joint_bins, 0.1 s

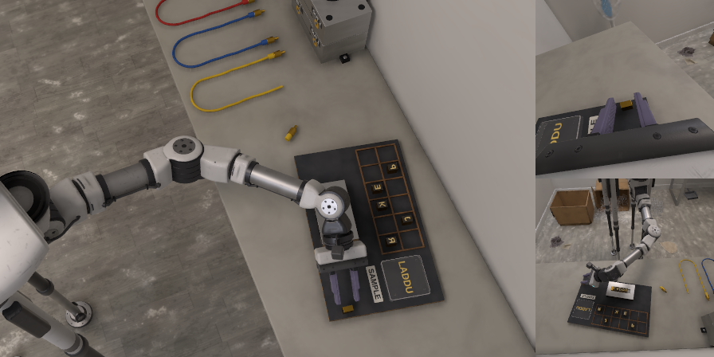R joints 6 77 77 63 59 65 64, 662 -549 922, -44 -71 -56, -85 52 0, 33. Torso joints 621. Camera 274 -729 2444, 27 31 -91, 74 -67 -1

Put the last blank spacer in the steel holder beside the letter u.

128 127 128 129 129 126 128 76 128
